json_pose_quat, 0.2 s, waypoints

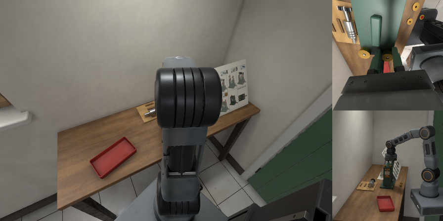R 326 -256 966, 0 0 -100, -100 -3 0, 24. Base. Head -45 46. Camera -4 110 1443, 49 -49 -72, -71 -70 0
{"arm": {"position": [0.326, -0.256, 0.966], "rotation": [0.001, 0.718, -0.696, 0.001], "gripper": 0.024}, "base": [0.000, 0.000, 0.000], "head": [-0.790, 0.801]}

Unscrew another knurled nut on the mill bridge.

{"arm": {"position": [0.327, -0.257, 0.966], "rotation": [0.001, 0.867, -0.498, 0.001], "gripper": 0.000}}
